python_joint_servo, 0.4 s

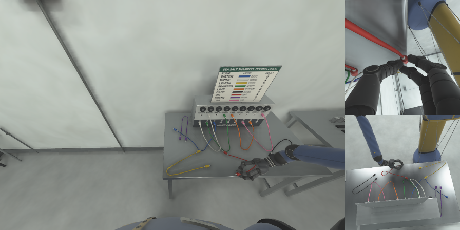R joints 71 79 -121 94 -32 45 -59, 454 -496 884, -8 80 -60, -96 11 27, 0, tips 0 -9 175, 15 20 179, -15 2 175. Torso joints 925. Base. Camera 136 -13 1747, 73 -1 -68, -1 -100 -1
arm.servo_j([1.232, 1.379, -2.109, 1.649, -0.550, 0.786, -1.038])
arm.gripper.move(0.000)
arm.move_thumb(0.000, -0.009, 0.175)
arm.move_index(0.015, 0.020, 0.179)
arm.move_middle(-0.015, 0.002, 0.175)
torso.move(0.925)
base.move(0.000, 0.000, 0.000)

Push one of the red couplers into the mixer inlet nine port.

arm.servo_j([1.197, 1.380, -2.104, 1.642, -0.495, 0.781, -1.018])
arm.move_thumb(0.000, -0.006, 0.174)
arm.move_index(0.015, 0.013, 0.176)
arm.move_middle(-0.015, 0.001, 0.174)
